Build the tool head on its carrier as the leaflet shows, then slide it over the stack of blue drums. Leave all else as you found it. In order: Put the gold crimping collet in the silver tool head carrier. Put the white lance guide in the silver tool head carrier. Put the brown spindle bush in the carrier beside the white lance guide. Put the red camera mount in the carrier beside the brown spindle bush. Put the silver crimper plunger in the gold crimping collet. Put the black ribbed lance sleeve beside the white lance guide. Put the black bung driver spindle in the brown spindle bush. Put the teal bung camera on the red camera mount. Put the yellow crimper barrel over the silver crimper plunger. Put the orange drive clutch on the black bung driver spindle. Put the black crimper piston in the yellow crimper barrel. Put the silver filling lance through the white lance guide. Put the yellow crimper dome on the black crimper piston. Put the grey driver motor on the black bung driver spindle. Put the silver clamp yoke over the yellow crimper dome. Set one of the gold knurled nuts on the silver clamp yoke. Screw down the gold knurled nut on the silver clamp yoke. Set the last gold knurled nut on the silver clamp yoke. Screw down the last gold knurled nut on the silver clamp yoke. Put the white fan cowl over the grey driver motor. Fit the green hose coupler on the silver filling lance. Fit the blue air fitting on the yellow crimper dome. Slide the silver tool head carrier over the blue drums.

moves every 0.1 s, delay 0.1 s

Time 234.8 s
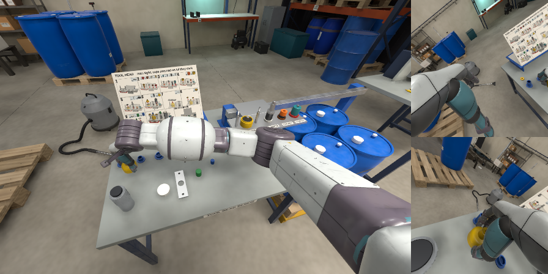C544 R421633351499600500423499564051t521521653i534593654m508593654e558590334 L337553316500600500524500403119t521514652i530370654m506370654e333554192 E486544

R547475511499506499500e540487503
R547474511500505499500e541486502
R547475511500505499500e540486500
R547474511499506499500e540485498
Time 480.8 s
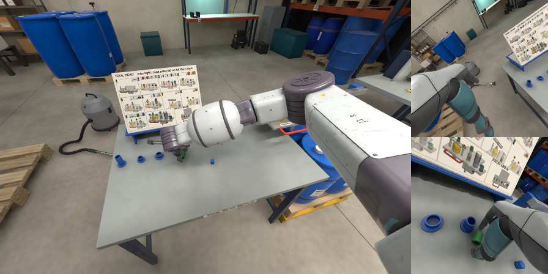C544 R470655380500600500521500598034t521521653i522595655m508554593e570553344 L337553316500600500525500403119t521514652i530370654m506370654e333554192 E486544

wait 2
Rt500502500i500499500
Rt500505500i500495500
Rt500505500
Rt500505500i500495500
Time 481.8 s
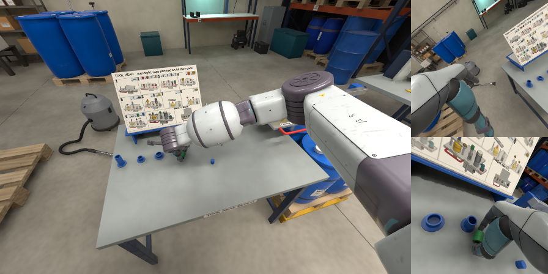C544 R470655380500600500521500598022t522528653i523587655m508554593e569554344 L337553316500600500525500403119t521514652i530370654m506370654e333554192 E486544

Rt500504500i500496500
Rt500504500i500496500
Rt499504500i500496500
Rt499504500i500496500
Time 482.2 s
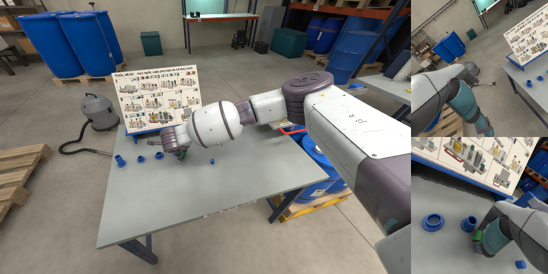C544 R470655380500600500521500598015t522533653i523582655m508554593e569554344 L337553316500600500525500403119t521514652i530370654m506370654e333554192 E486544

Rt500505500i501495500
Rt500502499i500498499
Rt501507498i501493498m500500497
Rt502512496i502488496m500499496
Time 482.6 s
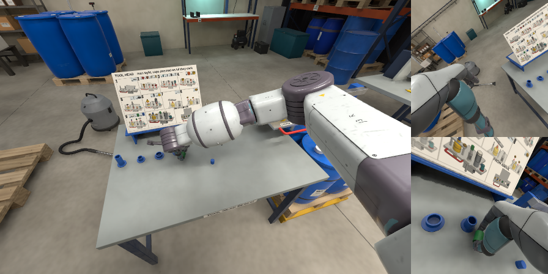C544 R470655380500600500521500598012t521535653i523580655m508554593e569554344 L337553316500600500525500403119t521514652i530370654m506370654e333554192 E486544

Rt502514496i502487496
Rm500500496
Rm500500496
Rt501512497m500500496
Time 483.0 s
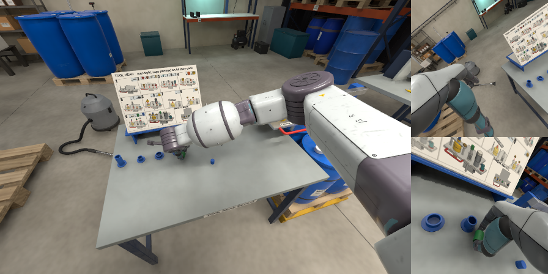C544 R470655380500600500521500598009t522537653i524579654m508554589e569554344 L337553316500600500525500403119t521514652i530370654m506370654e333554192 E486544

Rm500500496
hold
Rm500500496
R500497500
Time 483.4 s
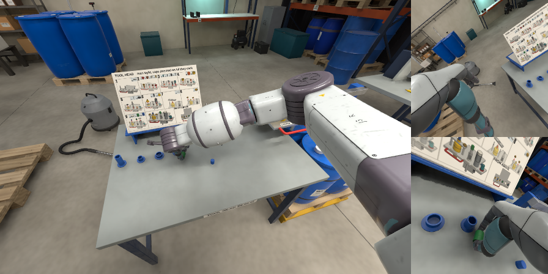C544 R470655380500600500521500598009t521537653i523579654m509554584e569554344 L337553316500600500525500403119t521514652i530370654m506370654e333554192 E486544

R500495500m500501497
R500493500
R500493500
R500495500m500501498
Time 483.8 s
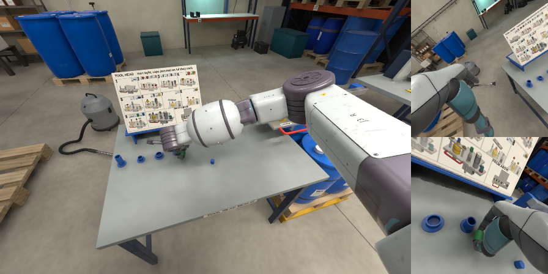C544 R470653380500600500521500598010t521537653i523579654m509555580e570553344 L337553316500600500525500403119t521514652i530370654m506370654e333554192 E486544

hold
hold
R500500501
hold
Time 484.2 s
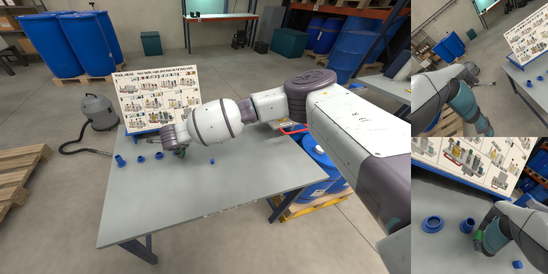C544 R470652380500600500521500598010t521537653i523579654m509556578e570552344 L337553316500600500525500403119t521514652i530370654m506370654e333554192 E486544

hold
hold
R501500496500503500500
R502500491500507500500
R503500488500509500500e495502500
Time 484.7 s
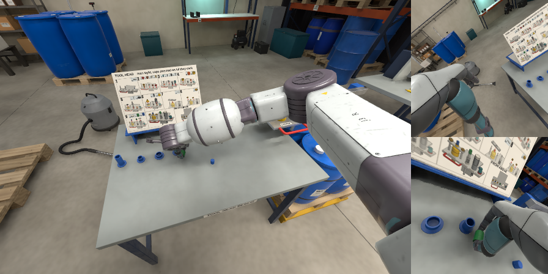C544 R470652379500600500523500597010t521537653i523579654m509556578e570552344 L337553316500600500525500403119t521514652i530370654m506370654e333554192 E486544

R503501486500511500500e493503500
R503501486500511500500
R503502485500511499500
R503500487500512499500
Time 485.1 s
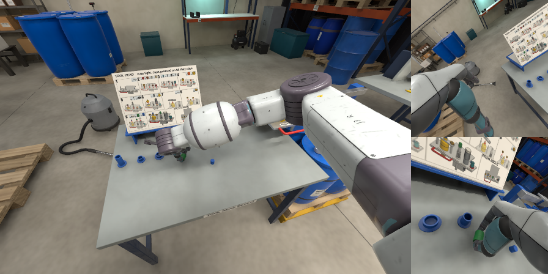C544 R471653374499600500537500593010t521537653i523579654m509556578e568555344 L337554316500600500525500403119t521514652i530370654m506370654e333554192 E486544

R503500487499512499500
R503500486499511499500
R503501486500511500500e493505500
R503501486500511500500
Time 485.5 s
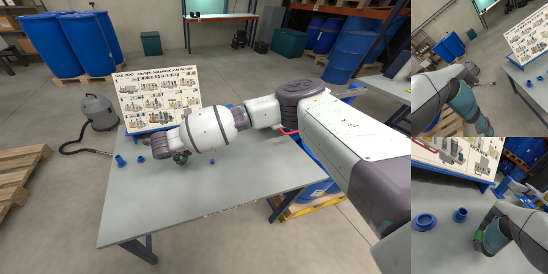C544 R473653368500600500552500585010t521537653i523579654m509556578e566558344 L337554316500600500525500403119t521514652i530370654m506370654e333554192 E486544

R503500487500511499500
R503501488499511499500
R502503490499510499500
R501506493
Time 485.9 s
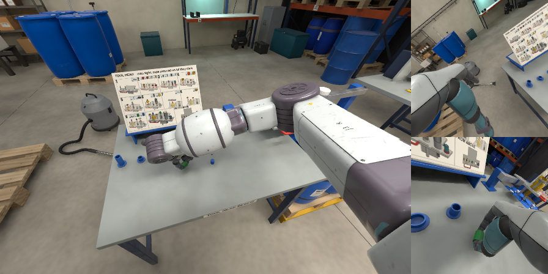C544 R474653362500600500567500574010t521537653i523579654m509556578e563562343 L337554316500600500525500403119t521514652i530370654m506370654e333554192 E486544

R500507496500502500500
R501506499
R500502500
R500500500
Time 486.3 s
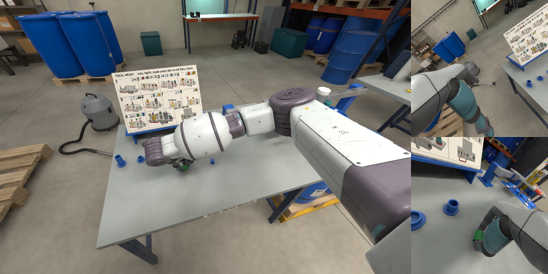C544 R474655360500600500570500571010t521537653i523579654m509556578e563564343 L337554316500600500525500403119t521514652i530370654m506370654e333554192 E486544

hold
Rt502509498i501490498
Rt501503499i501497499
Rt500499500i500500499
Ri500501500
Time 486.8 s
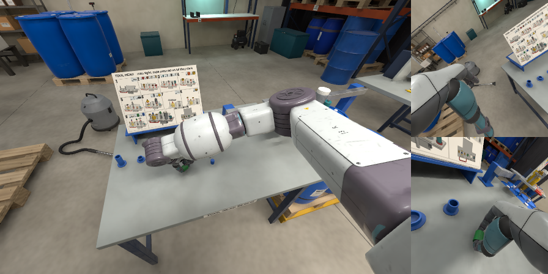C544 R474655360500600500570500571011t522537653i523579655m509556578e563564343 L337554316500600500525500403119t521514652i530370654m506370654e333554192 E486544

Rt500499500
Ri500501500
Rt500497500i500502500
Rt500492500i499507500m500499504
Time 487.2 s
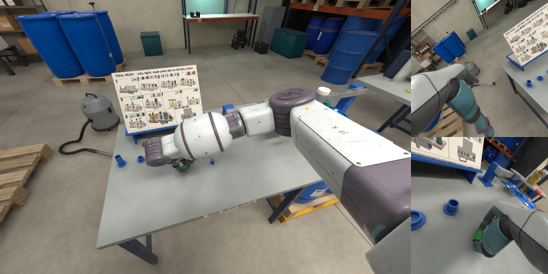C544 R474655360500600500570500572013t521535653i523581655m509556578e563564343 L337554316500600500525500403119t521514652i530370654m506370654e333554192 E486544

Rt500489500i499510500m500498508
Rt500490500i499510500m500499510
Rm500500509
Ri499503500m500500506
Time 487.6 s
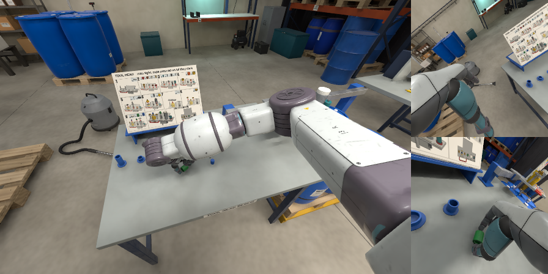C544 R474655360500600500570500572027t521525653i522591654m509554586e563564343 L337554316500600500525500403119t521514652i530370654m506370654e333554192 E486544

Rm500500504
hold
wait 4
R500499500
R500493500e499492502
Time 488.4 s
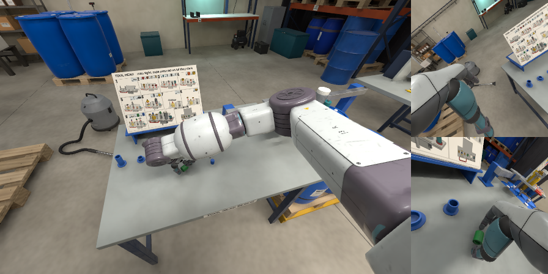C544 R474655360500600500570500572032t521522653i521594654m509554592e563564343 L337554316500600500525500403119t521514652i530370654m506370654e333554192 E486544

R500486500
R500477500
R500474500
R500483500
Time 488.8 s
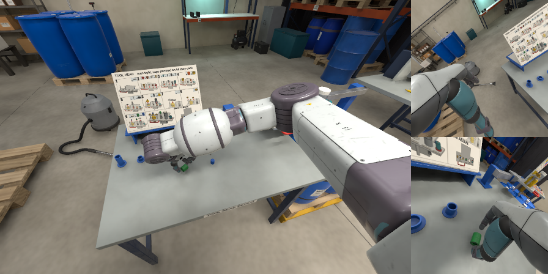C544 R474649360500600500570500572032t521522653i521594654m509554592e563560343 L337553316500600500525500403119t521514652i530370654m506370654e333554192 E486544

hold
hold
hold
R500499500500498501500
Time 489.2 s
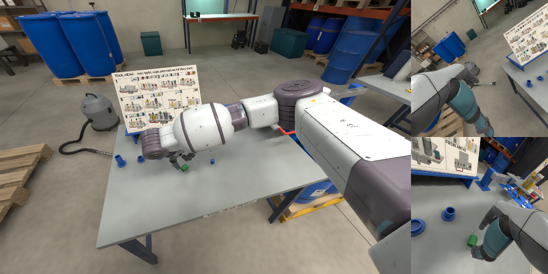C544 R474645360500600500570500572032t521522653i521594654m509554592e564558344 L337553316500600500525500403119t521514652i530370654m506370654e333554192 E486544

R501499500500495502500
R502498500500491505500
R501497500500488507500e523492498
R502497500500486508500
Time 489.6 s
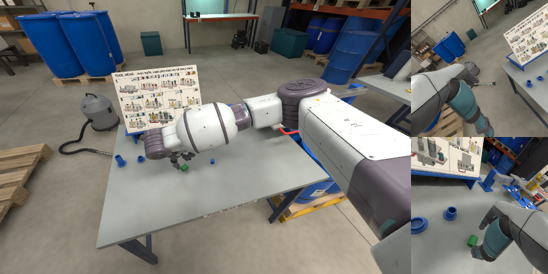C544 R474645360496600500564503576032t521522653i521594654m509554592e568557344 L337553316500600500524500403119t521514652i530370654m506370654e333554192 E486544

R502497500500485509500
R503498500499484510500
R502497501499483511500e537493493
R502497501500483511500
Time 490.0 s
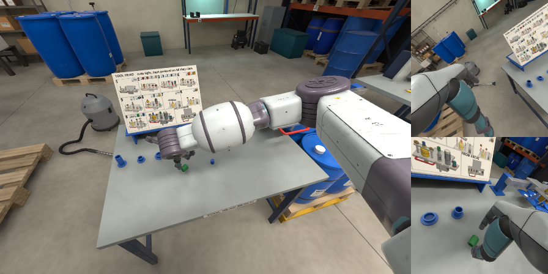C544 R474644360485599497545509589032t521522653i521594654m509554593e580555342 L337554317500600500524500403119t521514652i530370654m506370654e333554192 E486544

R502496501500484510500
R502496502499484510500
R503498502499483511500
R503500502499483511500e534500486
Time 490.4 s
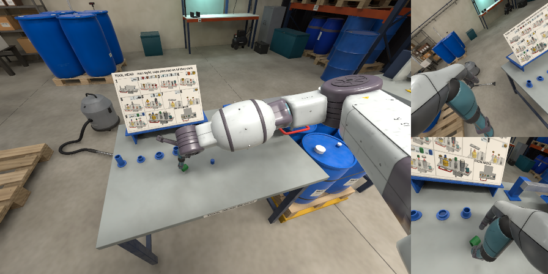C544 R475642360473596491520515597032t521522653i521594654m509554593e594553338 L337553316500600500524500403119t521514652i530370654m506370654e333554192 E486544

R503502503500484511500
R503503503500484511500
R503505503499484511500e525501488
R502504504499484511500
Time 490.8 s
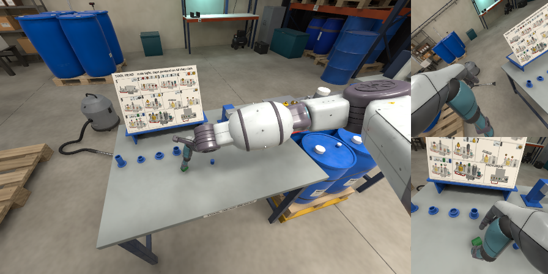C544 R475643361463591483494516599032t521522653i521594654m509554593e607554333 L337554317500600500524500403119t521514652i530370654m506370654e333554192 E486544

R502504503499483510500
R502504503500483510500
R502504503500484511500e506489498
R502505503499484511500e497480504
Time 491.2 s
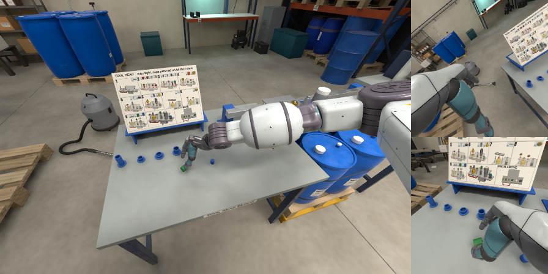C544 R476644362456585471464513592032t521522653i521594654m509554593e614551329 L337553316500600500525500403119t521514652i530370654m506370654e333554192 E486544

R500504503499484510500
R499503502499488508500
R498502503500492506500
R500502503500494504500e442436521
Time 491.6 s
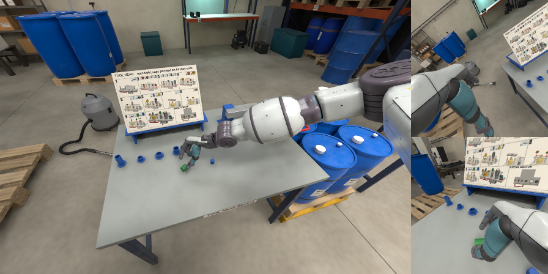C544 R475645361452579461446509584032t521522653i521594654m509554593e609540333 L337553316500600500525500403119t521514652i530370654m506370654e333554192 E486544

R502500505500494503500e450446515
R502499504500493503500e473479507
R502505500499490505500e489503504
R502504501499488506500e491509504
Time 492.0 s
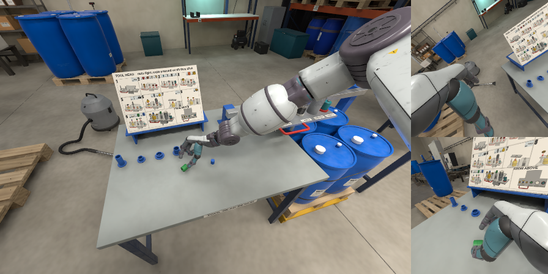C544 R476646363452575456436504577032t521522653i521594654m509554593e592524339 L337554316500600500525500403119t521514652i530370654m506370654e334554192 E486544

R501505500499490505500e490507504
R500504500500494503500e495505502
R499502500500497501500e498504501
Re501503500
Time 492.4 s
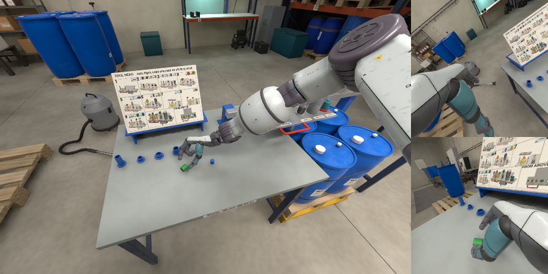C544 R476648362453572449427500568032t521522653i521594654m509554593e589527340 L337554316500600500525500403119t521514652i530370654m506370654e333554192 E486544

hold
hold
hold
hold
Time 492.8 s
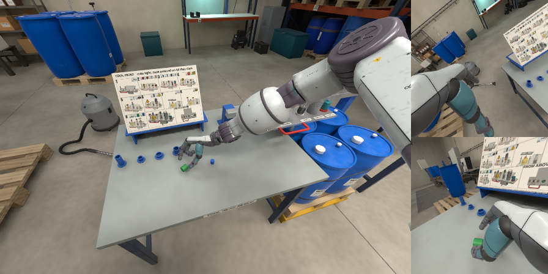C544 R476648363453572449426500568032t521522653i521594654m509554593e589527340 L337554316500600500525500403119t521514652i530370654m506370654e333554192 E486544

hold
R500501499
R501510499500501501500
R501518498e509524499
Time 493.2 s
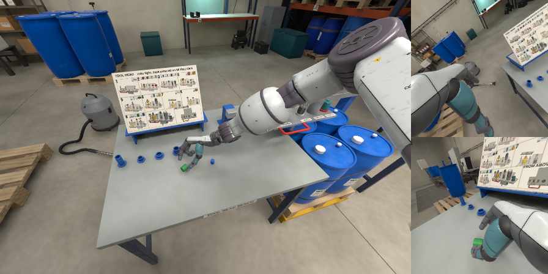C544 R476648363453572449426500568032t521522653i521594654m509554593e590529340 L337554316500600500525500403119t521514652i530370654m506370654e333554192 E486544

R500521499e508528499
R500518500e508523498
R500510501500501500500e504515499
Re503505499
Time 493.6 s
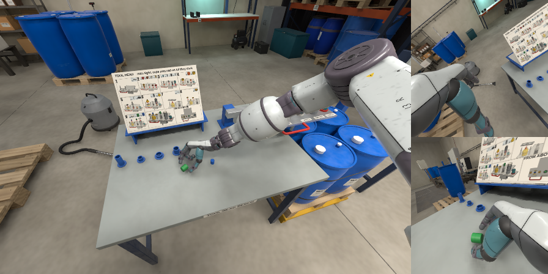C544 R476655362452572449427500568032t521522653i521594654m509554593e592537340 L337553316500600500525500403119t521514652i530370654m506370654e333554192 E486544

hold
R500500499
hold
hold
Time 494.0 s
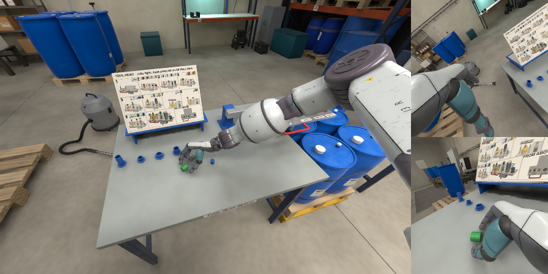C544 R476656362452572450427500569032t521522653i521594654m509554593e593539340 L337554316500600500525500403119t521514652i530370654m506370654e333554192 E486544

Rt500503500i500497500
Rt500505500i501495500
hold
Rt500503500i501496500
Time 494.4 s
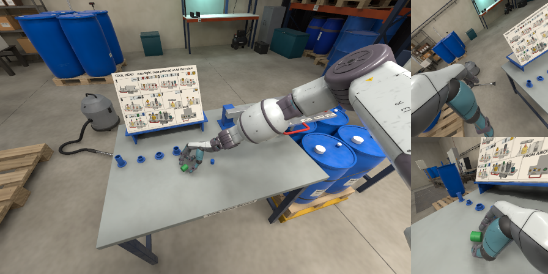C544 R476656362452572450427500569027t521525653i522590655m509554593e593539339 L337554316500600500525500403119t521514652i530370654m506370654e333554192 E486544

Rt500503500i500496500
Ri500496500
Rt500503500i500496500
Rt500503500i500496500
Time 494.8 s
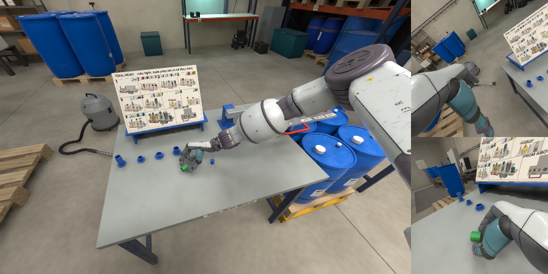C544 R476656362452572450427500569021t522528653i523586655m509554593e593539339 L337554316500600500525500403119t521514652i530370654m506370654e333554192 E486544

Rt500503500i501496500
Rt500503500i501496500
Rt499503500i500496500
Rt500503500i500496500
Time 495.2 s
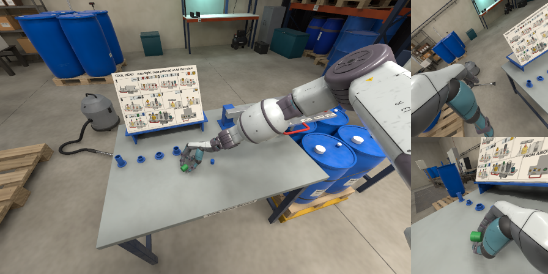C544 R476656362452572450427500569015t522532653i523581655m509554593e593539339 L337554316500600500525500403119t521514652i530370654m506370654e333554192 E486544

Rt500503500i500496500
Rt500504500i500501500
Rt501505499i501495498m500500499
Rt501510497i502488496m500500496
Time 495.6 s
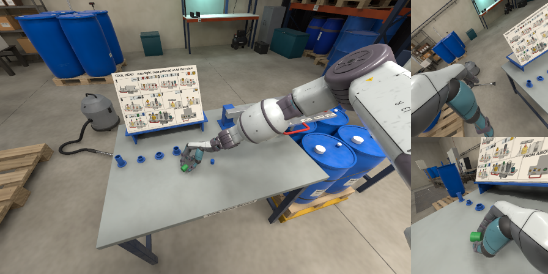C544 R476656362452572450427500569012t522534653i523580655m509554593e593539339 L337554316500600500525500403119t521514652i530370654m506370654e333554192 E486544

Rt501515496i503482495
Rm500500496
R500498500t501515496m500500496
R500495500m500500496e503498499
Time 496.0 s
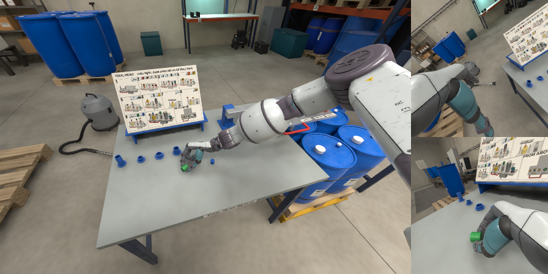C544 R476656362452572450427500569011t521535653i524577654m509554588e593539339 L337554316500600500525500403119t521514652i530370654m506370654e333554192 E486544

R500492500501500499500t502516496m500500496e503495499
R500491500503500497500e503493499
R499492500505500495500m500500496e502489499
R499495498505500494500
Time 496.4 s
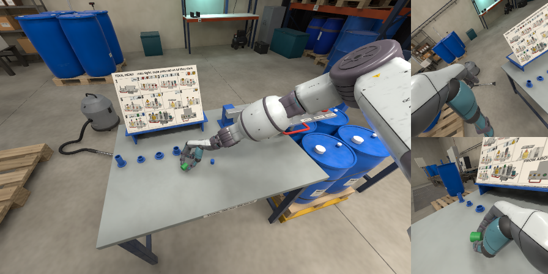C544 R476653362454575452427500569011t521535653i524577654m509554583e595536339 L337554316500600500525500403119t521514652i530370654m506370654e333554192 E486544

R499496499506500494500m500501497
R499496499507499494500
R499496499507499494500
R499496499507500493500
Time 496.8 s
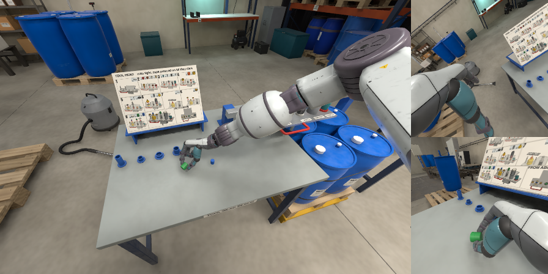C544 R476652362461583459427500568011t521535653i524577654m509555580e594531339 L337554316500600500525500403119t521514652i530370654m506370654e333554192 E486544

R499497499506500493500
R499495499506500494500
R499496498507500494500
R499496498507500493500
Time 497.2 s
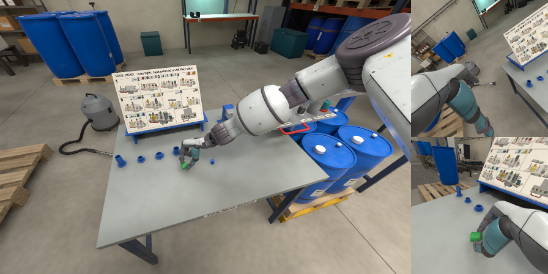C544 R476650362470590468427500569011t521535653i524577654m509555580e592525339 L337554316500600500525500403119t521514652i530370654m506370654e333554192 E486544

R499497499507500493500
R499497498507500493500
R499496499507500494500
R499496499506500494500
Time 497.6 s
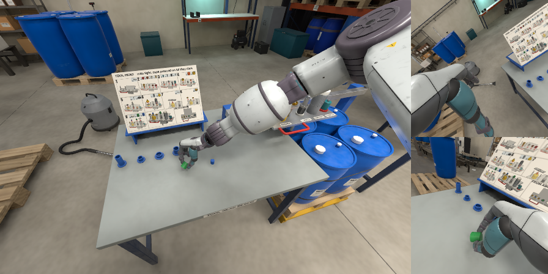C544 R476649362478595477427500569011t521535653i524577654m509555580e589521339 L337554316500600500525500403119t521514652i530370654m506370654e333554192 E486544

R499497499506500493500e491491502
R498496498507499493500
R498497498507499493500
R499496499507500494500e492496501
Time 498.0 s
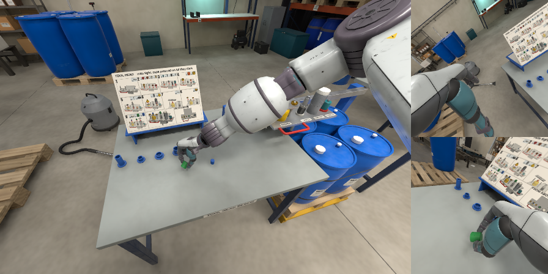C544 R476647362488599488427500568011t521535653i524577654m509555580e585516340 L337554316500600500525500403119t521514652i530370654m506370654e333554192 E486544

R499497499506500494500e494499501
R499497499506500494500
R499498498506500495500e496499501
R499498499504500496500e499504501
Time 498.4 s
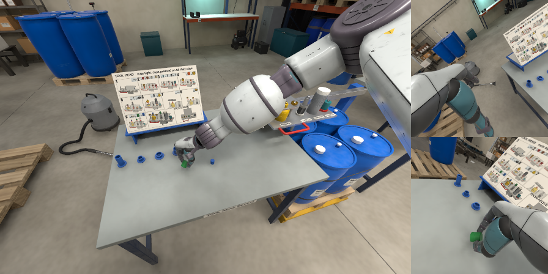C544 R476646362496600497427500569011t521535653i524577654m509555580e583515340 L337553316500600500525500403119t521514652i530370654m506370654e333554192 E486544

R500499500503500497500
R500498500502500498500e503504499
R500500498501500498500t503516496m500501499e502506500
R499500500501500499500e502502501
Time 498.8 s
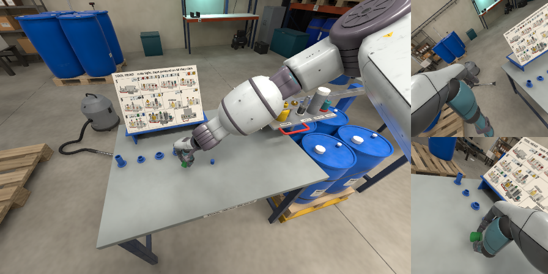C544 R476646362500600499427500569011t521535653i524577654m509555580e583517340 L337554316500600500525500403119t521514652i530370654m506370654e333554192 E486544

hold
hold
hold
hold
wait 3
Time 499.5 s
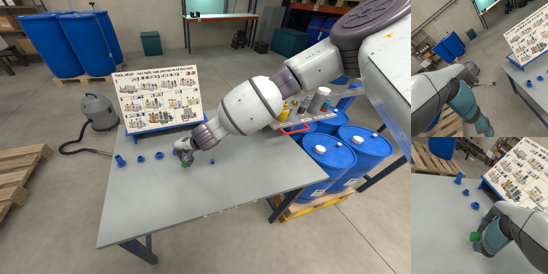C544 R475646362500600500427500569011t522535653i524577654m509556579e583517340 L337553316500600500525500403119t521514652i530370654m506370654e333554192 E486544

hold
R500499499503500498500
R500499498506500496500e499505501
R499498498508500494500e499511502
R498498499509500493500e496512503
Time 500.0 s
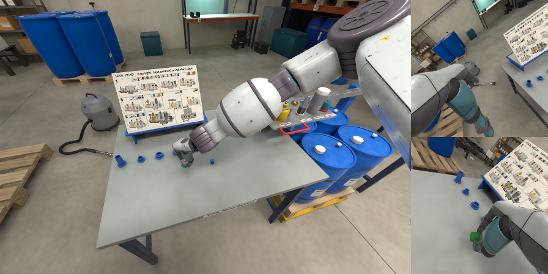C544 R476646362504600506427499569011t522535653i524577654m509556579e583519341 L337554317500600500525500403119t521514652i530370654m506370654e333554192 E486544

R498501498509500492500e494516504
R498501499509500492500e496521503
R498503498511500490500e493526504 Le500498499
R498504498514500489500e487529505
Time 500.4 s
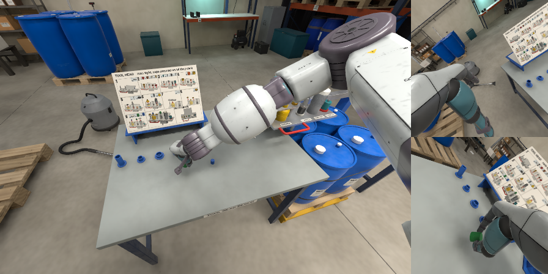C544 R476646362516597519427498569011t522535653i524577654m509556579e582526342 L337554317500600500525500403119t521514652i530370654m506370654e333555192 E486544

R499509495515499488500e480529506
R497504499516499488500e478524505
R497506497515500487500e469521505
R498507497515500487500e464514505
